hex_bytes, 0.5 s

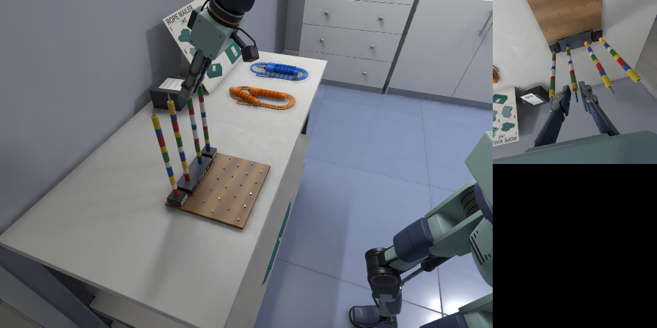R -129 328 587, -47 86 17, -35 -1 -94, 23. Camera 1379, -1 70 72, 100 1 0

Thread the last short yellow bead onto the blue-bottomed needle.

C5C83662C800800800641
